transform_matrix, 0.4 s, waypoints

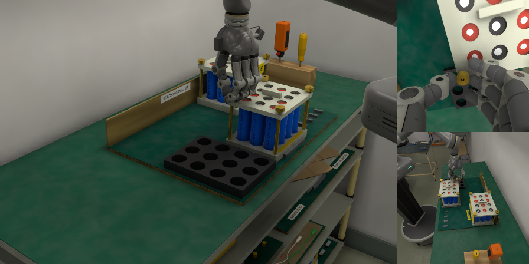R 530 205 175, 0 0 -100, -99 -16 0, 19, tips 0 -22 176, 30 16 177, 0 20 178, -30 16 177. Base. Camera -394 843 623, 77 -45 -45, -50 -87 2
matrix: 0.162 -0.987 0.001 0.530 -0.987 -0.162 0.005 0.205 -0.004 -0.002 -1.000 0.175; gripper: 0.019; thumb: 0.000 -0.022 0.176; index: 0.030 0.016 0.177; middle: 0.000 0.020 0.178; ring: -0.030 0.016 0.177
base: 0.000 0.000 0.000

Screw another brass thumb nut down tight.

matrix: -0.129 -0.992 0.000 0.529 -0.992 0.129 0.003 0.204 -0.003 0.000 -1.000 0.175; gripper: 0.027; thumb: 0.000 -0.026 0.175; index: 0.030 0.020 0.177; middle: 0.000 0.026 0.178; ring: -0.030 0.020 0.177
